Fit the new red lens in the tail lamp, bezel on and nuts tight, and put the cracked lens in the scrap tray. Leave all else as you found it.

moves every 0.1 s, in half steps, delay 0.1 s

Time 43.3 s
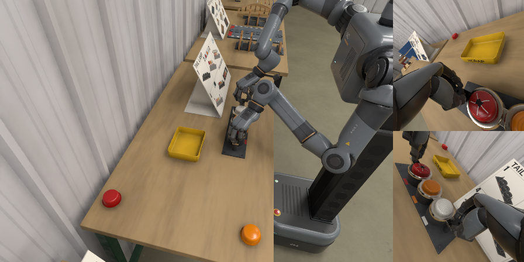C542 R563671494500600500403500475017t519529623i525562624m506564625r486543557e615567565 L546671430499600500576500565018t517471623i525436624m506436624r487460561e626653385

hold
hold
Lr500499498
hold
R502498501 L502498501
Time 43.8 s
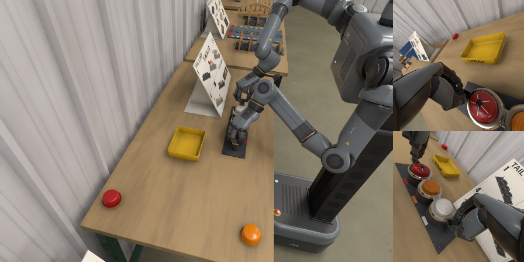C542 R563671494500600500403500475017t519529623i525562624m506564625r486543557e615567565 L546671430500600500576500565018t517471623i525436624m506436624r487459558e626653385

R502488501 L502490501r500499499
R504476502500498500500e508476502 L501478498500502500500
R513466506500496500500e517468506 L498468486500510500500
R525464512500494500500e529468514 L493468468500520500500
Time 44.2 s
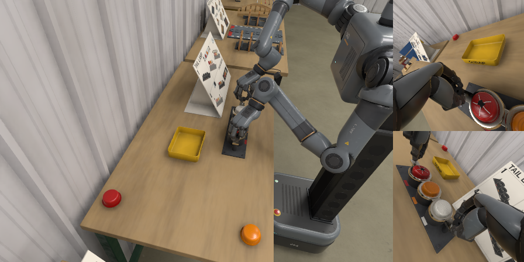C542 R564666495500600500404500474017t519529623i525562624m506563625r486543557e618563565 L546667429500600500578500563017t517470623i525437624m506436624r487458557e625652384

R546488524500490500500 L489488444500534500500
R565518535500486500500 L485510429500546500500
R575542538500482500500 L486534436500552500500e553462408
R574558540500482500500t502511497 L490552451500554500500
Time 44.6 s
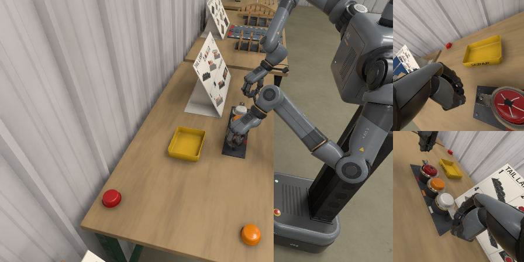C542 R577668502500600500407500464017t519529623i525562624m506563625r486543557e628562573 L543668416500600500594500535017t517470623i525437624m506436624r487458557e632646368

R565566535501484498500 L494566466502548501500
R553564529501486498500e537548529 L497570479502540501500
R533554518500490500500e535554525 L496558489499528502500
R517544510e520548514 L500544496499516502500
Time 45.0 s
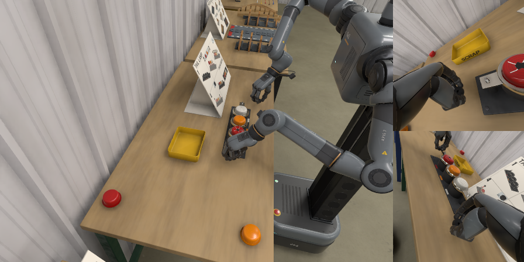C542 R588682508500600500411500454017t520529623i525562624m506562625r486543557e636572579 L542682411500600500600500505017t517470623i525437624m506436624r487458557e639640358

R506530505t499511497m500491496e508532506 L501530498
R500516500500500500500t499508498i500497499m500493497e506518505 L500518500t501492498i500505499m500505499r500499499
R500508500t500503500i500499500m500498499 L500510500t500497500i500502500m500502500r500500499
R500506500t501500500i500501500m500501500 L500506500t500501500i500499500m500499500r500501500
